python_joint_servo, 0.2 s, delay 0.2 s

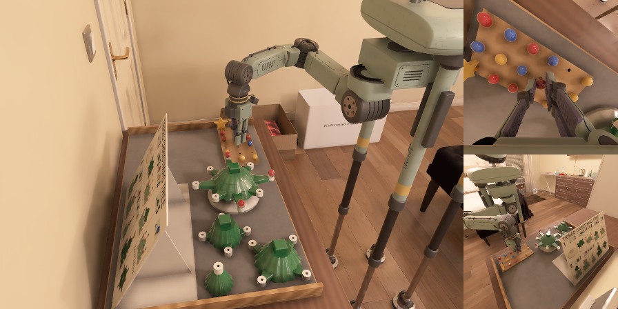R joints 82 96 -82 123 100 -94 12, 604 -135 63, 0 0 -100, -49 87 0, 17. Torso joints 598. Base. Camera 798 901 756, -13 -80 -59, -99 16 0
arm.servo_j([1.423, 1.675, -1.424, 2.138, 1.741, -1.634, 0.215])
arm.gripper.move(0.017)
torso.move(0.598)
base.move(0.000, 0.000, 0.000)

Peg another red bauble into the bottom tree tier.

arm.servo_j([1.267, 1.763, -1.379, 2.046, 1.832, -1.646, 0.394])
arm.gripper.move(0.012)
